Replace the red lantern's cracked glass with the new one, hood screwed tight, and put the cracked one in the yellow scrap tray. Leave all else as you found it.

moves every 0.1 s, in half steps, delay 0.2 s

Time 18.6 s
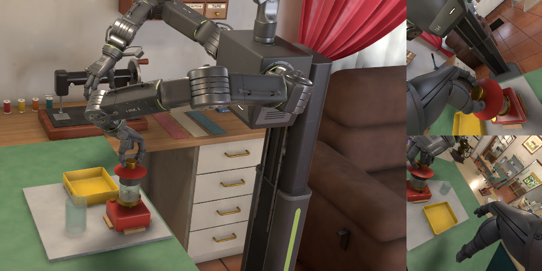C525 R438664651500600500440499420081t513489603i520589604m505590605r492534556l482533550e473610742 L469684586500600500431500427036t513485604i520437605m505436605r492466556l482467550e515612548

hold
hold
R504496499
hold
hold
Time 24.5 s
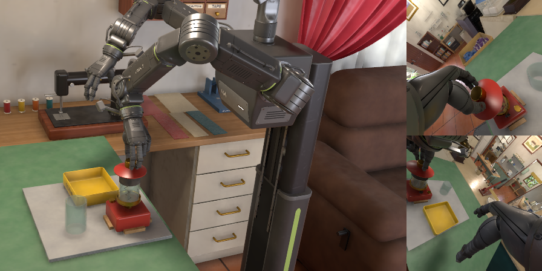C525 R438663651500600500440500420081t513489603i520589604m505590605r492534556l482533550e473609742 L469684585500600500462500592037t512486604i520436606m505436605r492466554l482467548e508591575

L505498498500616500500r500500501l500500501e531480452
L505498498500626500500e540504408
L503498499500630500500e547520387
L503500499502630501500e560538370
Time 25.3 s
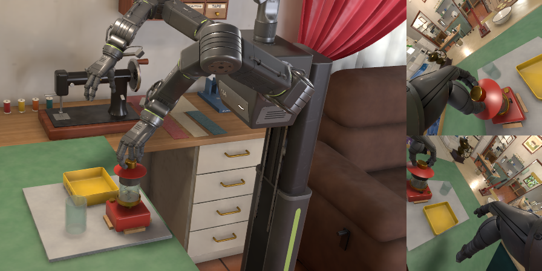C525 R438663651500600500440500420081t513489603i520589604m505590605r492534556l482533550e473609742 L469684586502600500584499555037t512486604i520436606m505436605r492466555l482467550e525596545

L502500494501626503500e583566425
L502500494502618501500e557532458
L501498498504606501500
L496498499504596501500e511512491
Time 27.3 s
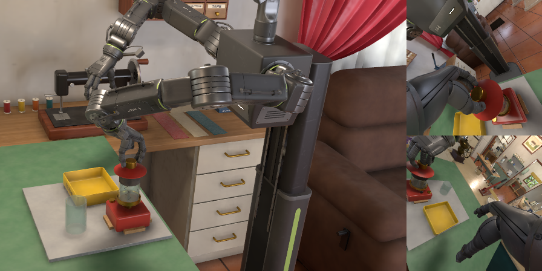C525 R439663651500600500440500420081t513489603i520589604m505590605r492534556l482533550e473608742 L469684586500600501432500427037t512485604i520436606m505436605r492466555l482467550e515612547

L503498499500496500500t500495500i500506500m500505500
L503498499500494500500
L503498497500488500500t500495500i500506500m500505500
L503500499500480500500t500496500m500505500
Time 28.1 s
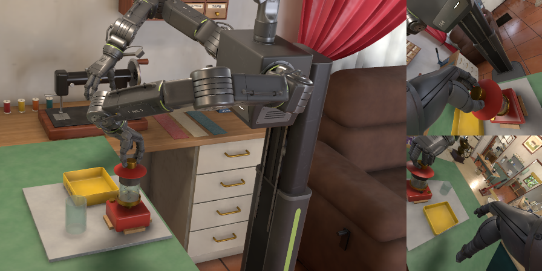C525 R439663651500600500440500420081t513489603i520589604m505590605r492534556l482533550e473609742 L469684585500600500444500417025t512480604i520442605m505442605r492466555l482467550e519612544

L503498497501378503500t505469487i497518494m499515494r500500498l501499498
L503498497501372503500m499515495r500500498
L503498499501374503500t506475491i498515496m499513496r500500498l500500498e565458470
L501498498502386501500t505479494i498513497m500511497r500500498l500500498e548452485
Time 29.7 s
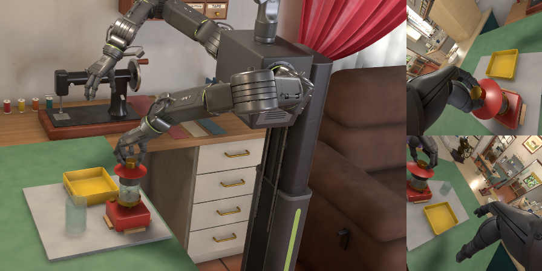C525 R439663651500600500440500420081t513489603i520589604m505590605r492534556l482533550e473609742 L469684585501600500600499501024t513479604i520442606m505443605r491464547l482465543e535608532

L504500501498370499500t502488497i499508498m500505499e398428617
L504498501498370499500t502490498i499507498m500503499e407412639
L504498499496370499500t503489498i499508498m500504499e423418649
L504498499496370499500t503486496i498509497m500506498e438438642
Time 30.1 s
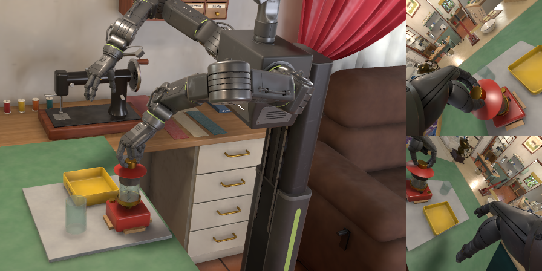C525 R439663651500600500440500420081t513489603i520589604m505590605r492534556l482533550e473609742 L469684585500600501571499570025t513480604i520442606m505443605r491464547l482465543e519599549

L504498499499370497500t503481495i498511497m500507497e450462627
L504498499499370497500t503480494m500508497e458486604
L502498501501374498500t504476493i498513497m500509497e465506577
L504498501500408500500t504475492i498513496
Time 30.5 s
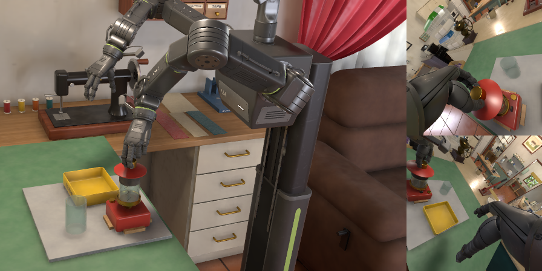C525 R438663652500600500440500420081t513489603i520589604m505590605r492534556l482533550e473608742 L469684585500600500502500600025t513480604i520443605m505443605r491464547l482465543e510590571

L504498501500450500500
Lt505479493i498512496m500508497
L504498501t505481494i498510497m500507497
Lt505484496i499509498m500506498
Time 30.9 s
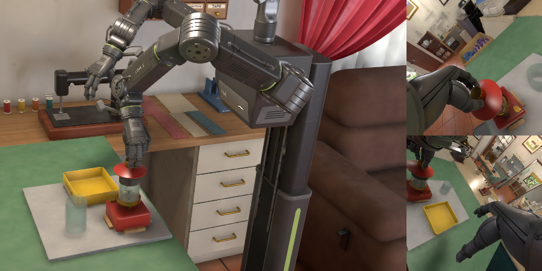C525 R438663651500600500440500420081t513489603i520589604m505590605r492534556l482533550e473608742 L469684585499600500454500589024t511480604i520443605m505443605r491464547l482465543e507592576

Lt503487497i499507498m500504498
L503498499501502498500t501495499i500503499m500502499
L503498499501504498500t499500500i499500500m500499500
L503498499500512500500t499501500i500499500
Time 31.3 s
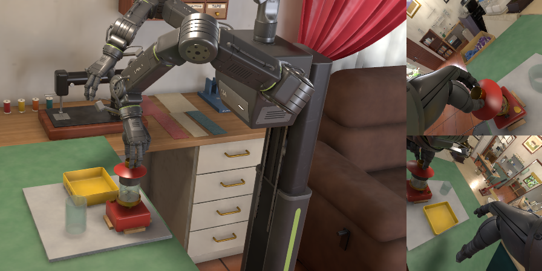C525 R439663651500600500440500420081t513489603i520589604m505590605r492534556l482533550e473609742 L469684585500600500454500589025t513480604i520443606m505443605r491464547l482465543e507592576

L504498499502522501500t500502500i500499500m500498500
L504498499502548501500t500502500i500498500m500498500
L504500499500576500500t500505500i500495500m500495500r500500501l500500501
L504500499500604500500t500504500r500502503l500501502
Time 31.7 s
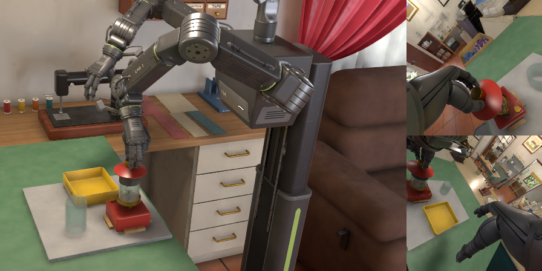C525 R438663651500600500440500420081t513489603i520589604m505590605r492534556l482533550e473609742 L469684585500600500462500592029t512483604i520441606m505441605r491464547l482465543e508590576

L504498499500620500500t500502500r500503504l501502503e534482444
L504498499500628500500t501500500r500501504l501501504e542508402
L503498497500630500500r500500503e551526376
L503500497502630501500r500500503l500500502e561546365
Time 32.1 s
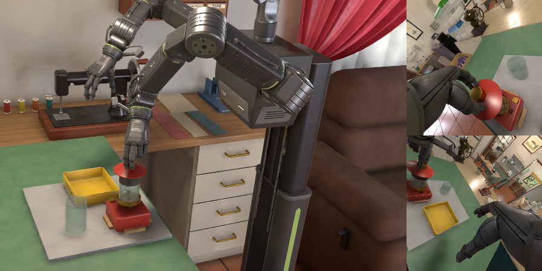C525 R438663652500600500440500420081t513489603i520589604m505590605r492534556l482533550e473609742 L469683585501600500522500597038t512486604i520436606m505436605r491466550l482467545e513587568

L503500499502630501500e578568353
L503500499501630503500r500500502l500500501e594594350
L503500497501632503500r500500502l500500501e605608363
L502500494501632503500l500500501e600586395
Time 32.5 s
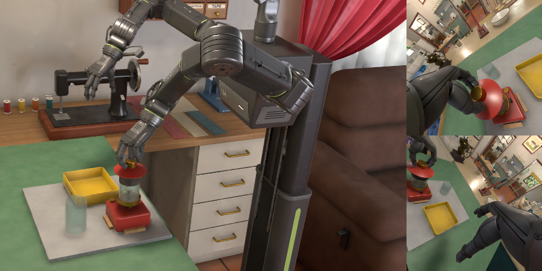C525 R438663651500600500440500420081t513489603i520589604m505590605r492534556l482533550e473609742 L469684586502600500585499553037t513486604i520436606m505436605r491466554l482467548e525597544

L504500493502630501500l500500501e580554433
L501500496502618501500l500500501
L499498497503604503500e523498489
L494496498503594503500l501500501e508526490
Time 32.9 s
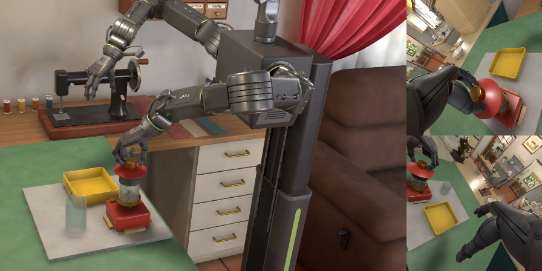C525 R439663651500600500440500420081t513489603i520589604m505590605r492534556l482533550e473609742 L470684585502600499597498477037t513486605i520436606m505436605r491466555l482467549e539607530

L494496498504596501500
L498498499502602501500
L503498499504612499500
L504498501504622499500e450570517
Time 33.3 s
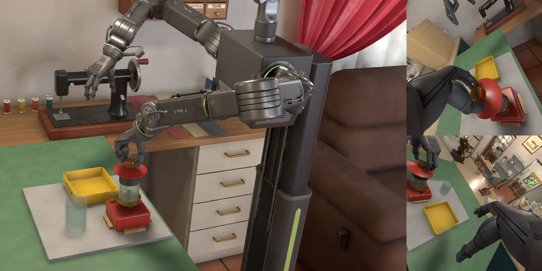C525 R439663651500600500440500420081t513489603i520589604m505590605r492534556l482533550e473609742 L469684585501600498567498426037t513486605i520436606m505436605r491466555l482467550e540614528

Re498502499 L503498503504630499500
L502498505503632499500e415532551
Re498508499 L502500505500628500500e408498565
L502500507500624500500e400446586
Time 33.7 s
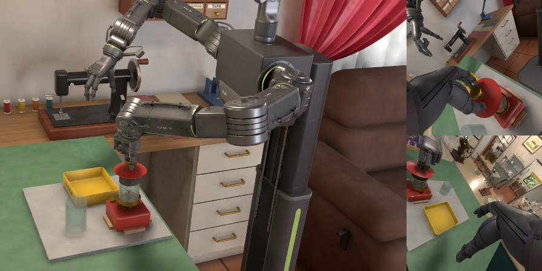C525 R439663651500600500440500420081t513489603i520589604m505590605r492534556l482533550e473609742 L469684585500600500501500400037t513486605i520436606m505436605r491466556l482467550e530625532

L503500503500604500500e409404600
L501496498498566499500
Le470452545
hold
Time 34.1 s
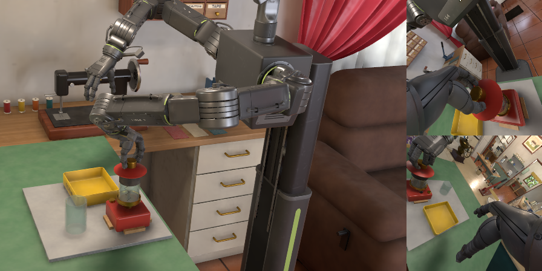C525 R438663651500600500440500420081t513489603i520589604m505590605r492534556l482533550e473609742 L469684586500600502436501423037t513486605i520436606m505436605r491466556l482467550e516613546

hold
L503498497
Lt500495500i500506500m500504500
L504498501500498500500m500505500
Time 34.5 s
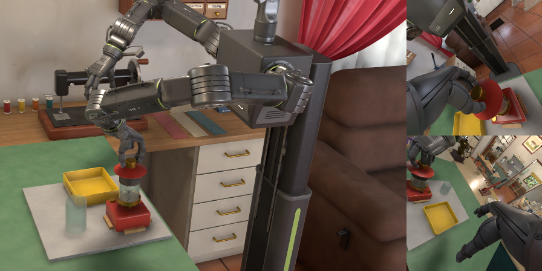C525 R439663651500600500440500420081t513489603i520589604m505590605r492534556l482533550e473609742 L469684585500600500431500427037t513486605i520436606m505436605r491466556l482467550e515611548

L504498499500494500500t500495500i500506500
L505498498500492500500t500496500i500504500m500505500
L503498497500486500500t500496499i499504499m500501500
L503500499500476500500t502478493i498513496m500510496r500500498l500500499
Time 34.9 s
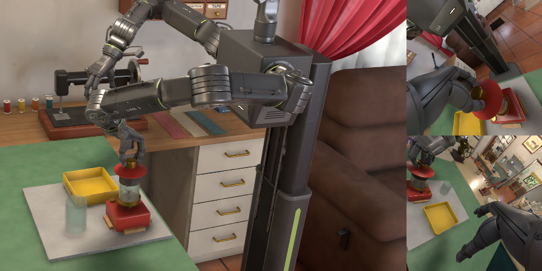C525 R438663651500600500440500420081t513489603i520589604m505590605r492534556l482533550e473609742 L469683585500600500433500426028t513482605i520441606m505441605r491466556l482467550e515611547

L503500499500458500500t505464484i497520492m500517492l500500498e525512471
L503500499500428500500t505464483i497520492m500517492r500500497e548524447
L503498499500402500500t505466485i497520493l501500498e572538427
L503498497499384502500t505468487i497519494m499515494r500500498l501500498
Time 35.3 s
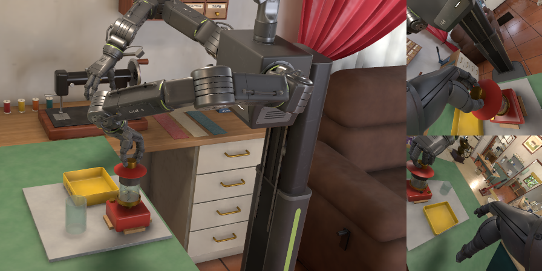C525 R438663651500600500440500420081t513489603i520589604m505590605r492534556l482533550e473609742 L469684585500600500447500415024t512479604i520443605m505442604r492466554l482467548e520612543

L503498497501376503500t505472489i498517495m499513495r500500498
L503498497501372503500t505477492i498514496m499511496r500500498l500500498e577480455
L503498497502376501500t504482495i498512497m500509498r500500498l500500498
L501498498502388501500t503486496i498510497m500507498r500500498e538444494
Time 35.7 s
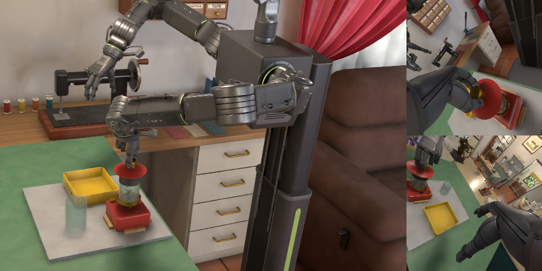C525 R439663651500600500440500420081t513489603i520589604m505590605r492534556l482533550e473609742 L469684585500600499512499401024t512478604i521442606m505442604r492466552l483467546e534613532

L500500500501402503500t502489497i498509498m500506499r500500498l500500498
L503500499501416503500t502490498i498508498m500505499r500499498e484382560
L505498498502432501500i498509498l500499499e480404557
L506500500503444499500t502484496i498511498m500506498r500499499e497472516
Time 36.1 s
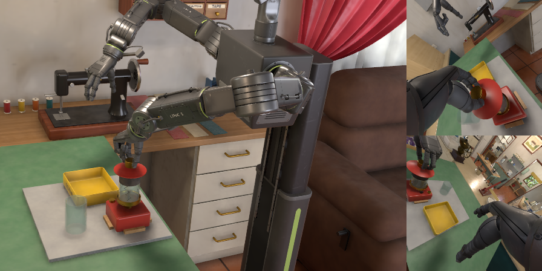C525 R439663651500600500440500420081t513489603i520589604m505590605r492534556l482533550e473609742 L469684585500600499571499429025t513480604i521442605m505443605r492466549l482467544e537599535

L504500499500448500500t502480494i498513497m500508497r500499499
L503500497499448502500l500499499e517568457
L503500497499440502500t504483495i498510497m500507497e512580458
L503500497500418500500t503484496r500499499
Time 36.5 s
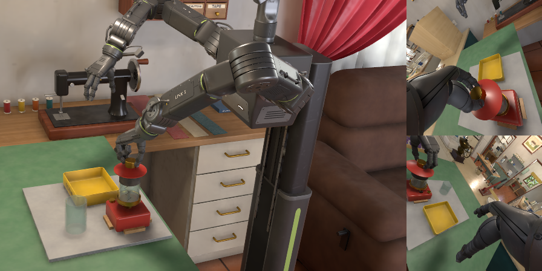C525 R438663651500600500440500420081t513489603i520589604m505590605r492534556l482533550e473609742 L469683585501600500591499458024t512480604i521443606m505443605r492465548l482466543e538598534

L503500497500394500500t502486496i498510497m500506498
L503498499500376500500t502486496e437526529
L503498499499370502500t502484496i498512497m500507498e413494561
L504500501498370499500t502481495m500508498e402448593
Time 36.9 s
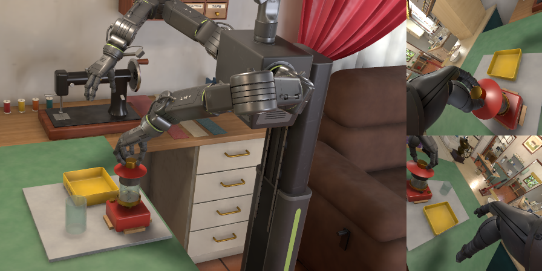C525 R439663651500600500440500420081t513489603i520589604m505590605r492534556l482533550e473609742 L469683585501600500600499506025t513479604i520442606m505442605r492464547l482465543e534608533

L504500499498370499500t502480494i498513496m500508497e402420625
L504498499496370499500e412412643
L504498499496370499500t503481494i498512496e427426644
L504498499496370499500i498511497m500507498e442448637
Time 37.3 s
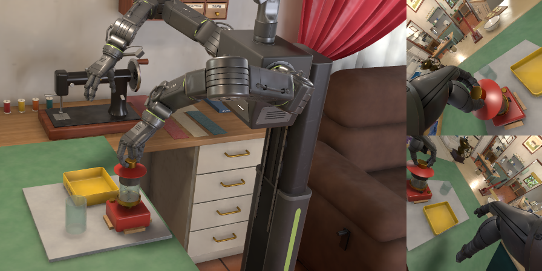C525 R438663651500600500440500420081t513489603i520589604m505590605r492534556l482533550e473609742 L469684585500600502567499574024t512480604i521443606m505443605r492464547l482465542e518597551

L504498499498370499500e454468622
L504498499498370499500t504479494i498512497e461490601
L504498499500382500500t504478493m500508497e468508567
L504498501501422498500
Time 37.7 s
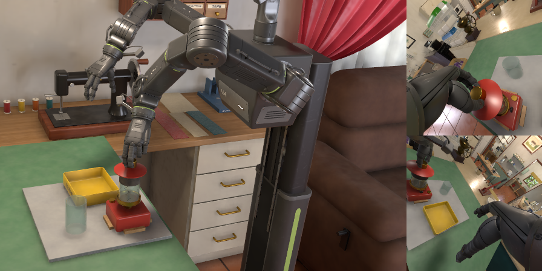C525 R438663652500600500440500420081t513489603i520589604m505590605r492534556l482533550e473609742 L469683585500600500496500600024t512480604i521443605m505443605r492464547l482465542e510590572

Lt504480495i498510497m500507498
Lt504482495m500506498
Lt503484496i498509497m501505498
Lt503486497i499508498m501504499
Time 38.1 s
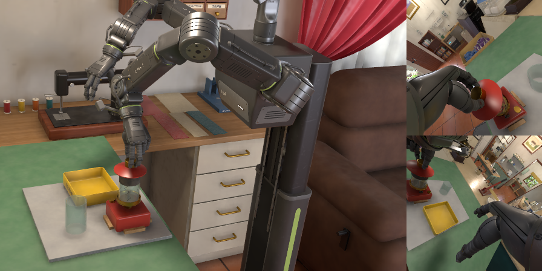C525 R438663651500600500440500420081t513489603i520589604m505590605r492534556l482533550e473609742 L469683585500600500454500589024t512480604i520443606m504443605r492464547l482465542e507591576

Lt502491498i499505499m500503499
Lt500498500i500502500m499501500
L503498499500506500500t500501500i499500500m499500500
L503498499500514500500t500501500i500499500m500499500
L503500499500530500500t500502500i500498500m500498500
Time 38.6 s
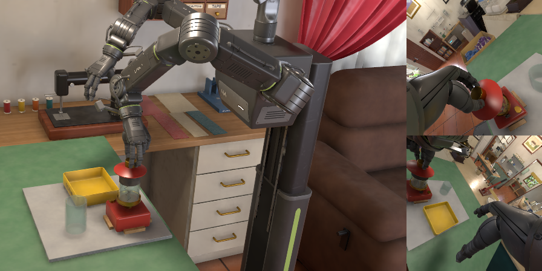C525 R438663651500600500440500420081t513489603i520589604m505590605r492534556l482533550e473609742 L469683585500600500454500589026t512481605i521442606m504443605r492464547l482465542e507591576

L504500499500556500500t500502500i500498500m500497500
L504500499500584500500t500505500i500494500m500494500r500500501l500500501
L505498498500610500500t500503500m501495500r500503503l500502504e531472466
L505498498502622501500m501497500r500502505l500501503e536492426
